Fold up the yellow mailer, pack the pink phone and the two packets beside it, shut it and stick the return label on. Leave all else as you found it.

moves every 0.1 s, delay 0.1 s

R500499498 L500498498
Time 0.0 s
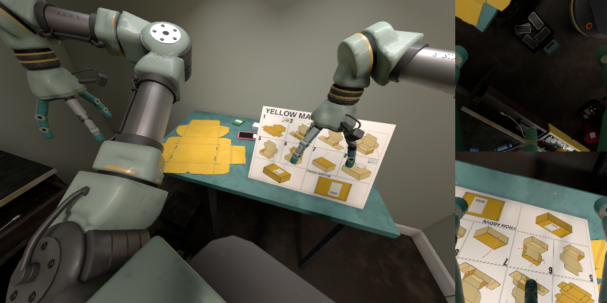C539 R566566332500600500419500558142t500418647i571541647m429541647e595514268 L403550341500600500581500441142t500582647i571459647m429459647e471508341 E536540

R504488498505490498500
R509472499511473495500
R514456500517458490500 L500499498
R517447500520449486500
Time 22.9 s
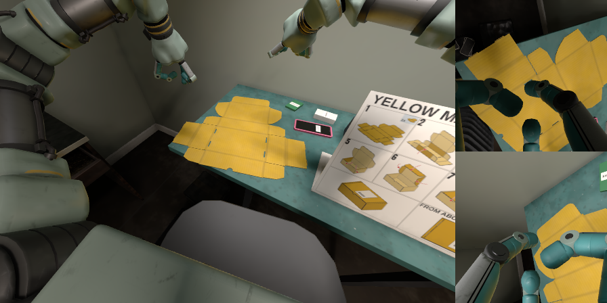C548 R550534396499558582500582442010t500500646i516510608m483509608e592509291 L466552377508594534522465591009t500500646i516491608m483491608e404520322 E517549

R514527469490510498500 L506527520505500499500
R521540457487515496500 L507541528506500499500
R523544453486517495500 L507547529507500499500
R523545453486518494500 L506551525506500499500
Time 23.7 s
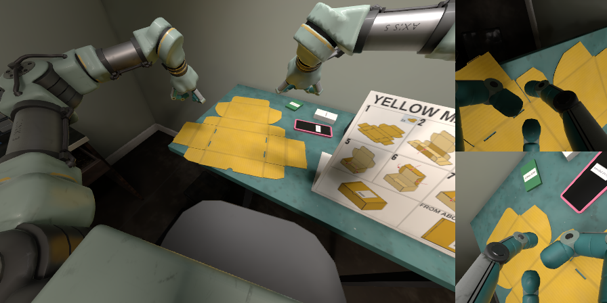C548 R561558373527574562487567427010t500500646i516510608m483509608e596505287 L469579390510590542521457588009t500500646i516491608m483491608e405534327 E517549

R515560475492512495500 L501523501
R510565487495508497500
R507564496
R503548500
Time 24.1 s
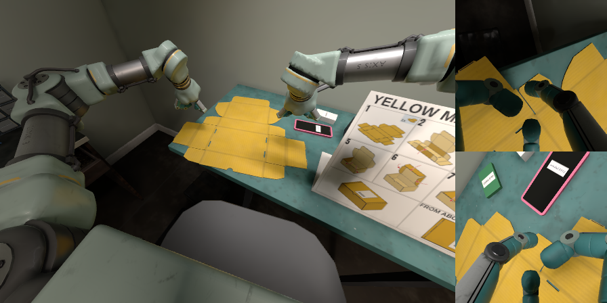C548 R566578365539576551480561424010t500500646i516510608m483509608e595510290 L469587391510590543521456587009t500500646i516491608m483491608e404541327 E517549

hold
hold
hold
hold
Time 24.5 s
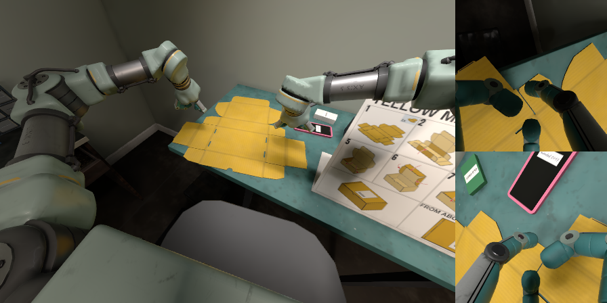C548 R567587365539577551480561423010t500500646i516510608m483509608e595517293 L469587391510590543521456587009t500500646i516491608m483491608e404541327 E517549

R501499499 L501498499
hold
hold
R501499499 L501498500
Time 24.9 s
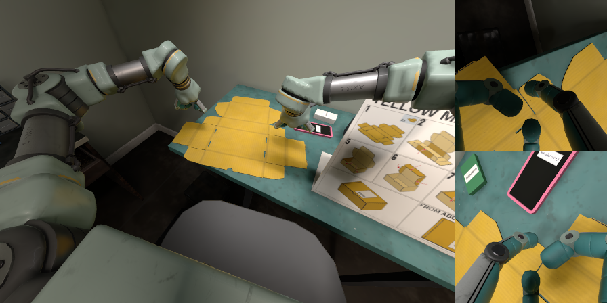C548 R567587365539577551480561423010t500500646i516510608m483509608e595517293 L469587391510590543521456587009t500500646i516491608m483491608e404541327 E517549

L500498500
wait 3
R501515498 L501515498
R500530498 L502530498
R500540497 L502540497
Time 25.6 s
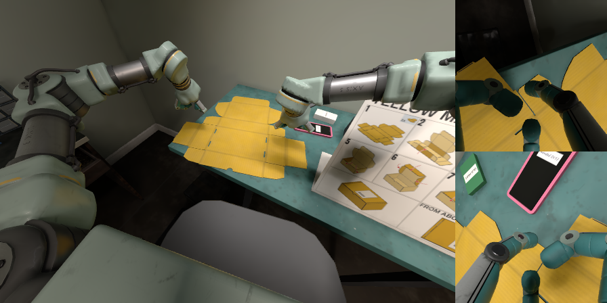C548 R567589365539577551480561423010t500500646i516510608m483509608e595517294 L469589392510590543521455587009t500500646i516491608m483491608e404541327 E517549

R500538498 L503538498
R500529498 L502529497
R499522497 L502521497
R499512497 L501512497
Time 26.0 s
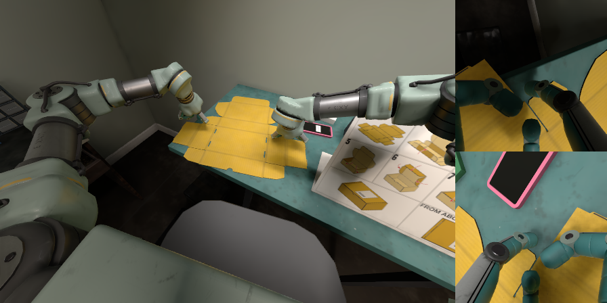C548 R567601365539577551480561423010t500500646i516510608m483509608e595525296 L469601391510590543521456587009t500500646i516491608m483491608e404547327 E517549

R500506498
hold
hold
hold
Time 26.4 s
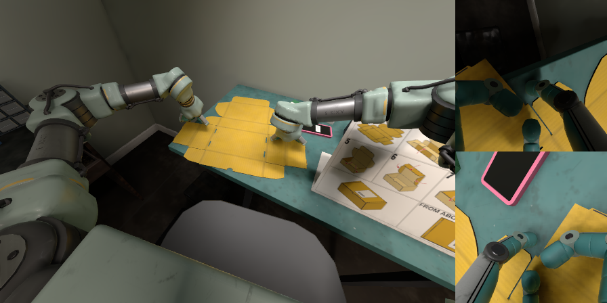C548 R566603365539576551480562424010t500500646i516510608m483509608e595527297 L470603391511589544521455587010t500501647i516491608m483491608e404549328 E517549

R495501494e495498502 L503501493498500501500t500499500
R490500490 L505500486497500501500
R488500488t500501500 L503500481495500501500
R490500488t500503499 L499500478495500501500t500497499
R492500488t500504499 L493500476494500501500
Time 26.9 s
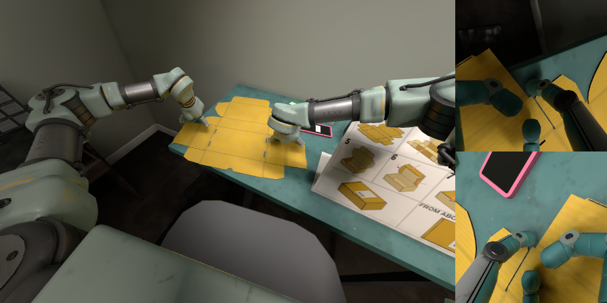C548 R564603363539576551480561424011t500497648i516510608m483509608e593526297 L470603388510590541521457588011t500502648i516491608m483491608e404549327 E517549

R492500488 L489500473493500502500t500496498
R490500487t500505498 L487500470493500502500t500495498
R489500486 L486501468492500502500t500495497
R488500485t500506497 L486501466492500502500
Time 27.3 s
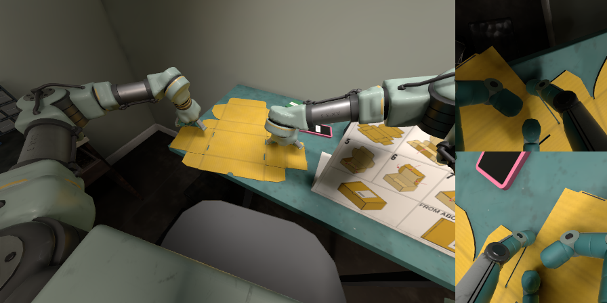C548 R561603360539576551480562424011t500497649i516510608m483509608e592525298 L467602380509593536522463590010t500501648i516491608m483491608e401548325 E517549

R488500484 L485501465491500502500t500496497
R488500484t500506496 L485501464491500502500t500496498
R488500485 L486500465491500502500
R489500486t500506496 L486500466
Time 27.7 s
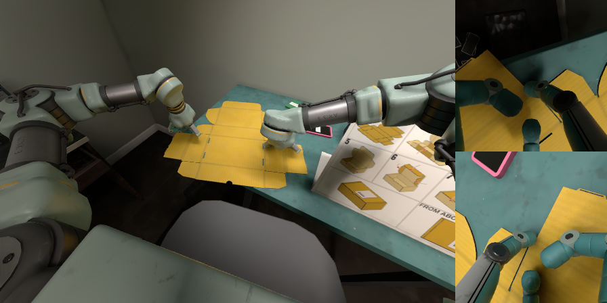C548 R557603355539576551480562424010t500499648i516510608m483509608e590524298 L462603370507596528523471593010t500499646i516491608m483491608e396547322 E517549

R489501486 L487500468t500498499
R490501488t500505497 L489501472497500501500
R492501489 L491501477t500499500
L495501484
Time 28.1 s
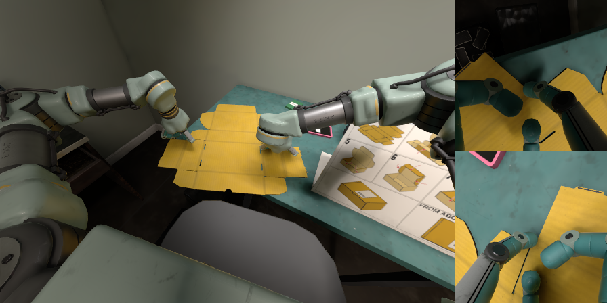C548 R554603352539576551480562424009t500500647i516510608m483509608e588523299 L458603361506597524523475594011t500498645i516491608m483491608e391546318 E517549

R498501495 Lt500500501
hold
Lt500499499
Lt500499499
hold
R500492499 L500490498
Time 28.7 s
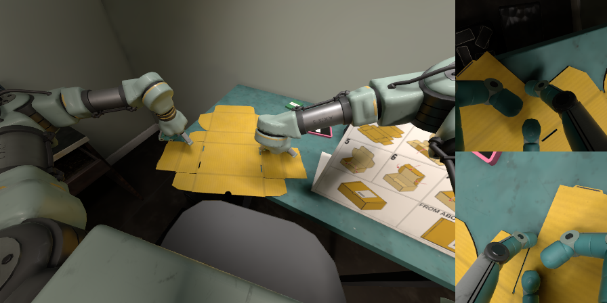C548 R553603351539576551480562424010t500500647i516510608m483509608e587523299 L457602358506597524523476594009t500500647i516491608m483491608e389546316 E517549

R501478501 L499469500
R502463502 L499459502
R503453502t500499501 L500465502
R502458500t500496502 L500481499t500501500
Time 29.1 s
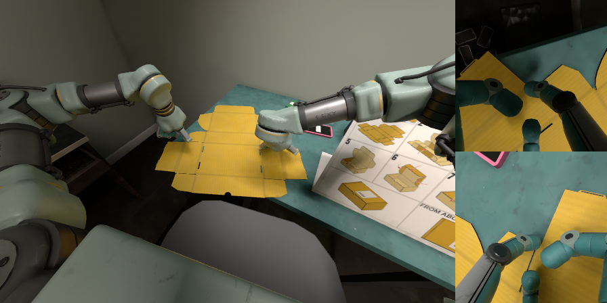C548 R553598351539577551480561423012t500504644i516510608m483509608e588520298 L457596358506597523523476594010t500499646i516491608m483491608e390543316 E517549

R501472499t500496502
hold
Rt500499501
hold
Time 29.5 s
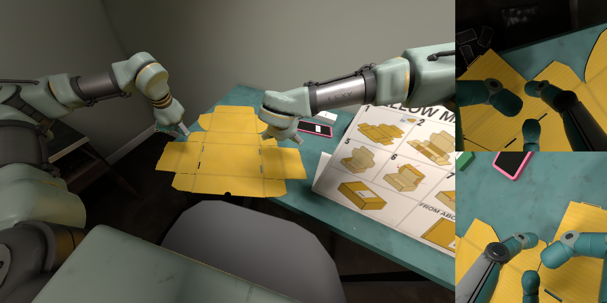C548 R553588352539577551480561423010t500501646i516510608m483509608e589513295 L457592359506597523523476594009t500500646i516491608m483491608e390541316 E517549

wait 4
R500499498
hold
hold
hold
Rt500499500i500500501m500500501
Rt500488504i503501511m497502511
Rt500467508i517510531m483510531
